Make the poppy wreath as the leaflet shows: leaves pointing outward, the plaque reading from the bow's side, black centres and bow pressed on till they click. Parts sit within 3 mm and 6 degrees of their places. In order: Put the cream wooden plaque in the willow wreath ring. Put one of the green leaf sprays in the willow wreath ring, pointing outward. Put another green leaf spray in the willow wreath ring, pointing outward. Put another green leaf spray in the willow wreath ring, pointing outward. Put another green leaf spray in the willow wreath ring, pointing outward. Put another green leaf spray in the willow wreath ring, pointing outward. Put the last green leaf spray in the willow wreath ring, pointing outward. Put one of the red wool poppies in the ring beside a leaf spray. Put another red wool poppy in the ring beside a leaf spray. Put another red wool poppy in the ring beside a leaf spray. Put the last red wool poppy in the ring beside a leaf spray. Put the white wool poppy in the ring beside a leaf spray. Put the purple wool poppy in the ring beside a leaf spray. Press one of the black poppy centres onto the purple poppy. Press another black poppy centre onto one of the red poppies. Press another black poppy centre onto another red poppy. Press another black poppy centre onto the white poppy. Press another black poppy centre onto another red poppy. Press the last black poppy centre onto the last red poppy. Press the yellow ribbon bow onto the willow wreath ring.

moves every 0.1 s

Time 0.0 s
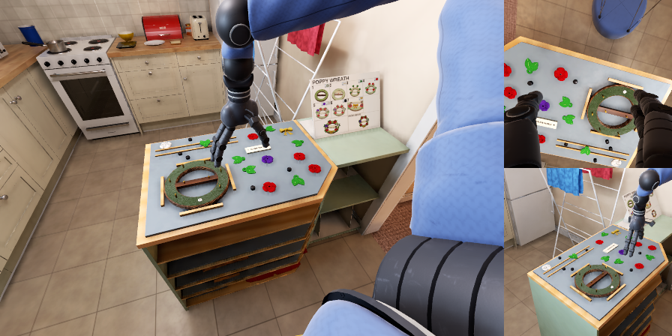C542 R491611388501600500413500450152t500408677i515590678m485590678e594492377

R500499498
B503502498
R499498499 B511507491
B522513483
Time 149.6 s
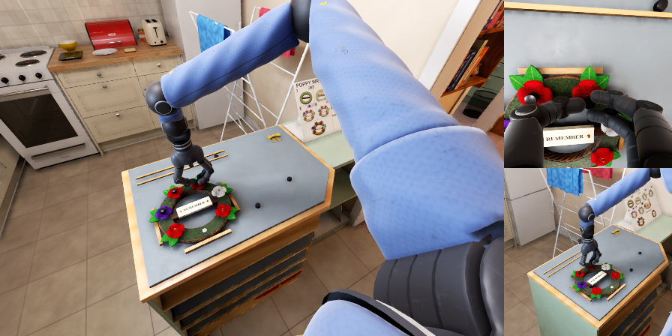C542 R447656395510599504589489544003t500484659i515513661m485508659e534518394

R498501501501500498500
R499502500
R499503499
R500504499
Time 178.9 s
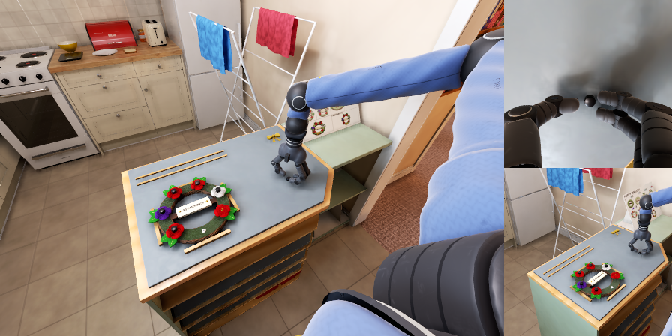C542 R538667412500600500583500444025t500475659i515523660m485523660e629538374

R500506498i500495500m500495500
Rt500503500i500495500m500495500
Rt500503500i500495500m500495500
Rt500504500i500495500m500495500
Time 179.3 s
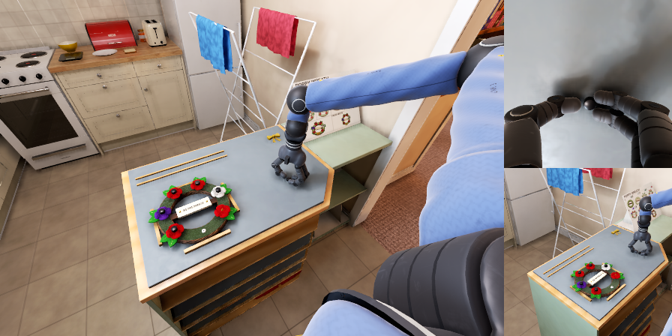C542 R538669412500600500583500444017t500478659i515518660m485517660e629541374

R499499499t500504500i500495500m500495500
Rt500504500i500495500m500495500
Rt500504500i500495500m500495500
Rt500500499i500500499m500499499
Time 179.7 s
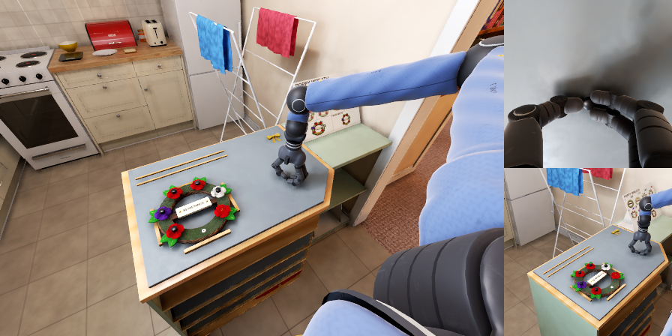C542 R537669412500600500583500444008t500482659i515513661m485513661e629541374

Rt500503497i500498498m500497498
R500498499t500507495i500495496m500495496
R500492499t500509495i500493496m500493496
R498486497
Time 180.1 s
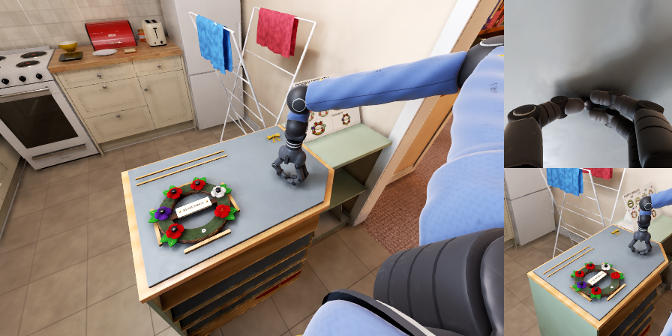C542 R538668412500600500583500444007t500483657i515513659m485512659e630540373

R489481491t500508497i500492497m500493497
R479478483500500499500
R467480475499500498500i500491496m500493497e477488514
R457484468t500508496i500490495m500493497e467487519
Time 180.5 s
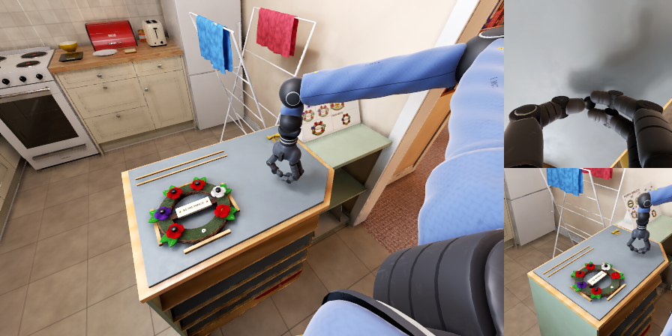C542 R529659405501600500583499444004t500484658i515513661m485509658e624536376

R454488465499500499500e463489520
R454491464498500499500e461490520
R454493465498500499500e459491520
R454494465t500509496i500489494m500495499e456493519
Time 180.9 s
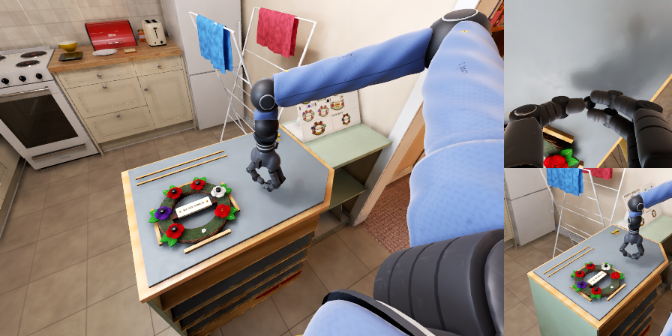C542 R512656392503600499583497444004t500484658i515513661m485509658e607531385

R453496463499500499500e452494519
R453497463498500499500e449497518
R453497464498500499500e449497516
R455498466e450499513
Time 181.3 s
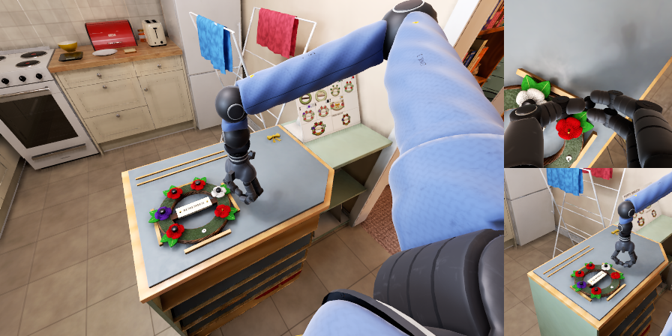C542 R492655376505600497583494444004t500484659i515513661m485509659e582528393

R461500470499500500500e457502510
R469500475499500500500i500488492e463501506
R480500483
R489500490
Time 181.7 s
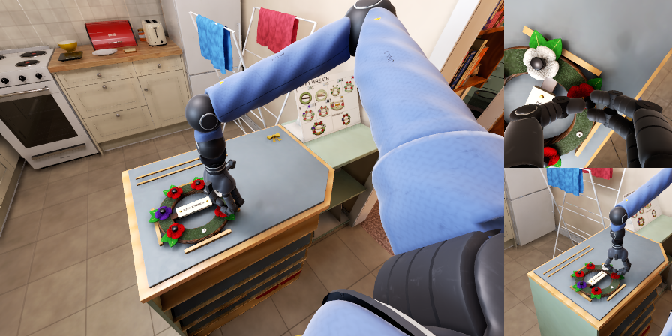C542 R477655364507600497583493444004t500484659i515513661m485509659e565527396

R496500495
hold
R499499499
hold
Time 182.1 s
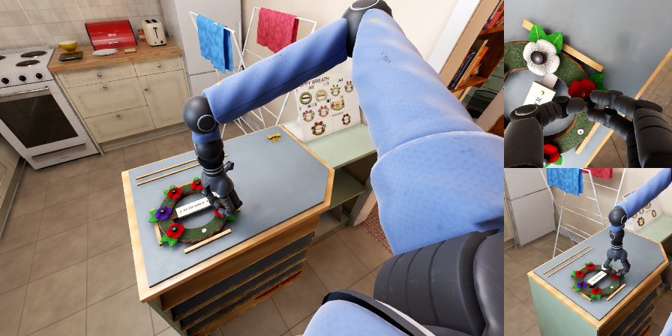C542 R475655363506600496583493444004t500484659i515513661m485509659e564527396

hold
R499499501
R498500503
R498500504i500488491m500496499
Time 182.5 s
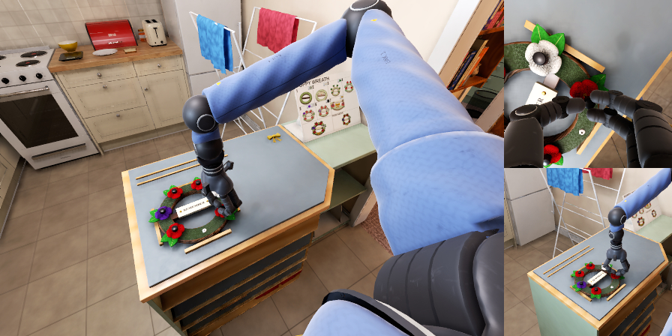C542 R474656364506600496583493444004t500484659i515513661m485509659e564528396

R498500504
R498501503
R498501501
R499502499
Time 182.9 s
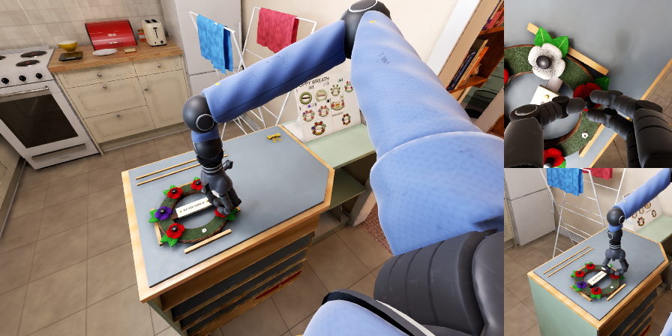C542 R474657365506600496583493444004t500484659i515513661m485509659e563528396

R500503499
R500504499
R500505499
R499507499
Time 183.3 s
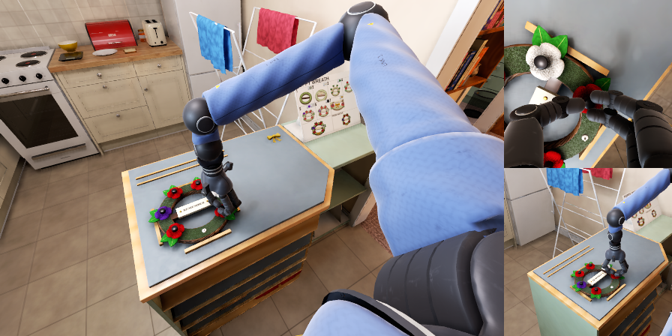C542 R474659365506600496583493444004t500484659i515513661m485509659e563530397

R499505499
R500507498
R500509498t500508496m500497500
R499510499t500509495i500490496m500494498
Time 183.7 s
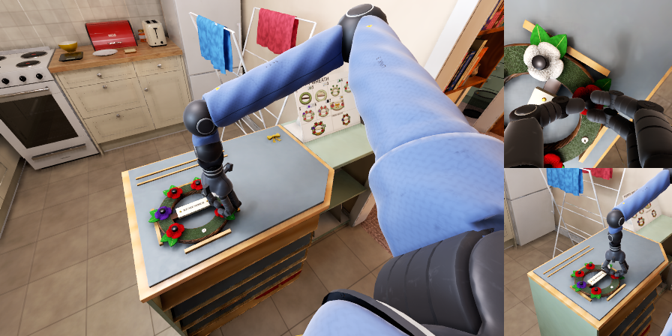C542 R474660366506600496583493444004t500484658i515513660m485509658e563531397

R499499499
hold
hold
hold
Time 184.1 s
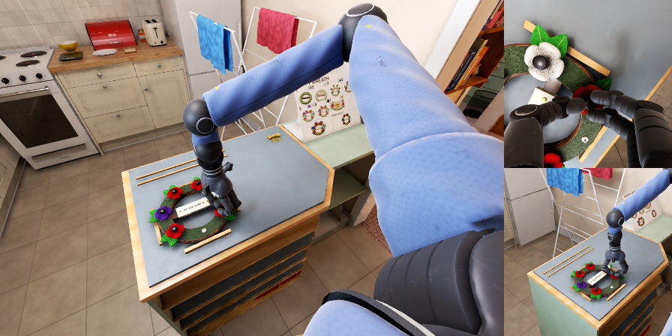C542 R474659365506600496583493444004t500485658i515513661m485509659e563530397

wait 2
R499498498
R499496498
hold
R500497499500500500500i500489494m500494496
hold
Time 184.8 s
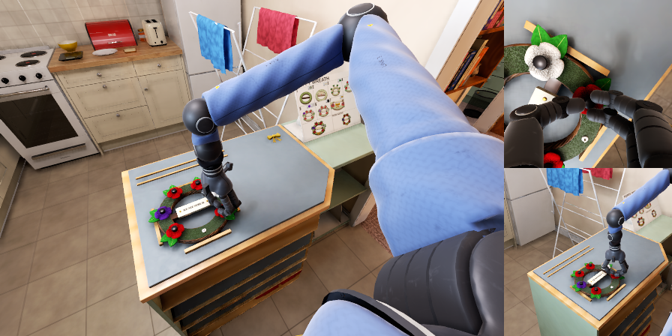C542 R474659365506600496583493444003t500484658i515513661m485509659e563530397

hold
R499499498t500506496i500492495m500495497
Rt500502499i500497499m500498499
Rt500499500i500501500m500501500
Rt500498500i500502500m500502500
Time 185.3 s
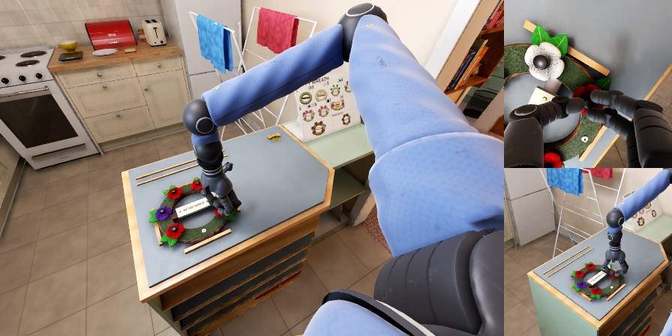C542 R474659365506600496583493444005t500484658i515514662m485509660e563530397

Rt500496500i500504500m500504500
Rt500495500i500505500m500505500
R500499499t500489500i500513499m500517500
Rt500488501i500514498m500518500
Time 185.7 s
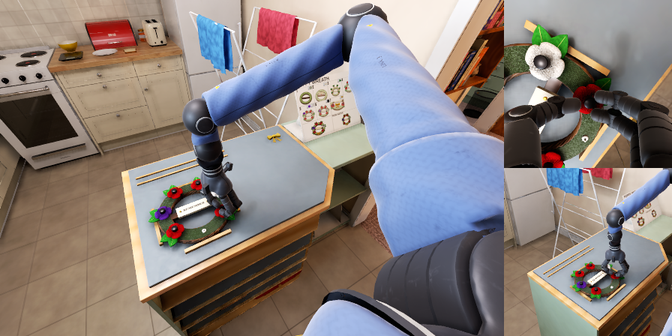C542 R474659365506600496583493444016t500478659i515519662m485515660e563530397

Rt500491501i500510499m500514501
hold
Rt500499500i500501500
R501499499t500500499
hold
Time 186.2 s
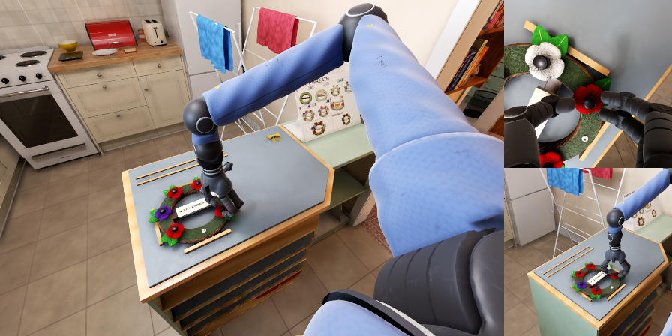C542 R474659365506600496583493444037t500469659i515529660m485529660e563530397

hold
hold
R499491498
R500484501
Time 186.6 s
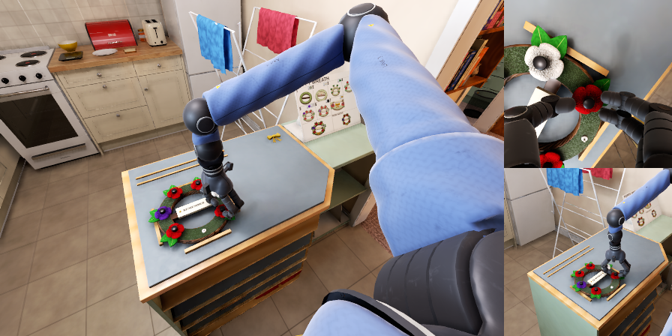C542 R474657365506600496583493444037t500469658i515529660m485529660e564529397

R507486515500502500500
R514492531500504500500e527498496
R521496546501506500500e533500495
R525498554501507500500e535503494
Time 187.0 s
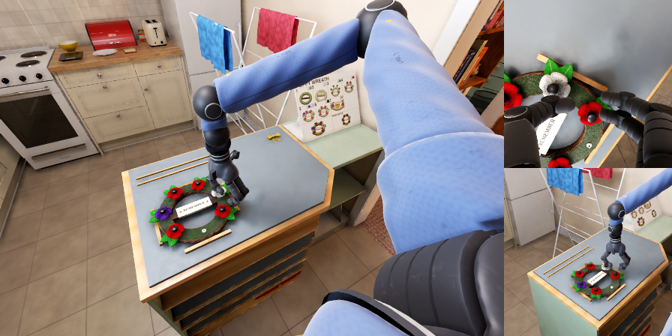C542 R478654375506600496580493441037t500469658i515529660m485529660e574528395

R526499557501507500500e533502493
R526498558502507501500
R526497559502508501500
R527499557502508500500
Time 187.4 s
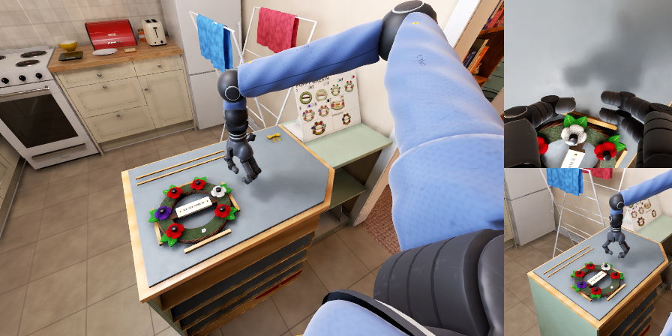C542 R489653401504600496573494432037t500469658i515529660m485529660e587529392

R527500558502507500500e512504497
R526500558503507500500e508502498
R525500558503507500500e506504499
R526501557502507500500e504507500
